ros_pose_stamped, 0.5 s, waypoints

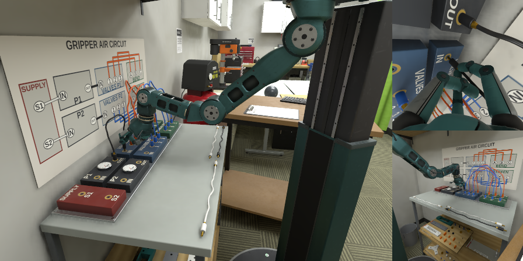R 590 -377 945, 58 -46 -67, 50 -45 74, 16, tips 0 30 104, 8 5 149, -9 5 149. Base. Camera 588 579 1350, -29 -89 -36, -95 31 0
pose: {position: {x: 0.5901, y: -0.3770, z: 0.9448}, orientation: {x: 0.830, y: 0.383, z: 0.186, w: 0.360}}
gripper: {position: 0.0163}
thumb: {thumb_x: 0.0000, thumb_y: 0.0295, thumb_z: 0.1044}
index: {index_x: 0.0081, index_y: 0.0047, index_z: 0.1488}
middle: {middle_x: -0.0091, middle_y: 0.0053, middle_z: 0.1492}
base: {forward: 0.0000, left: 0.0000, turn_left: 0.000}

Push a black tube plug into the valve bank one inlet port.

pose: {position: {x: 0.5901, y: -0.3766, z: 0.9350}, orientation: {x: 0.830, y: 0.383, z: 0.186, w: 0.360}}
gripper: {position: 0.0161}
thumb: {thumb_x: 0.0000, thumb_y: 0.0294, thumb_z: 0.1046}
index: {index_x: -0.0091, index_y: -0.0049, index_z: 0.1365}
middle: {middle_x: 0.0081, middle_y: -0.0043, middle_z: 0.1371}
base: {forward: 0.0001, left: 0.0000, turn_left: 0.001}
